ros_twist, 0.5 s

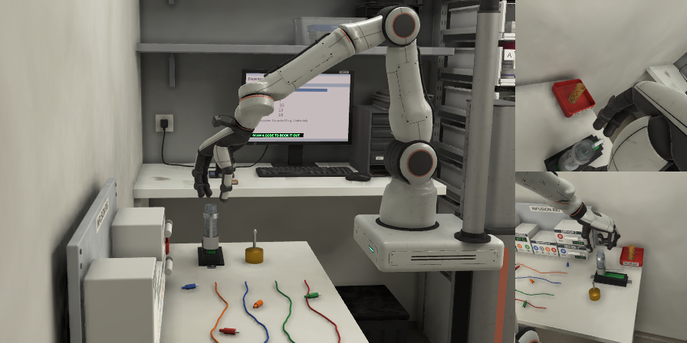R 589 -35 1076, 4 4 -100, 58 -81 -1, 60, tips 21 26 177, 34 108 178, 9 108 178, -14 58 91, -31 56 83. Camera 627 1718 1460, -9 -98 -18, -100 9 1

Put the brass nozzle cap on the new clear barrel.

twist: {linear: {x: -0.199, y: 0.001, z: -0.017}, angular: {x: -0.06, y: 0.06, z: -0.16}}
gripper: {position: 0.061}
thumb: {thumb_x: 0.000, thumb_y: 0.000, thumb_z: 0.000}
index: {index_x: 0.000, index_y: 0.000, index_z: 0.000}
middle: {middle_x: 0.000, middle_y: 0.000, middle_z: 0.000}
ring: {ring_x: 0.000, ring_y: -0.002, ring_z: 0.004}
little: {little_x: 0.000, little_y: 0.000, little_z: 0.000}
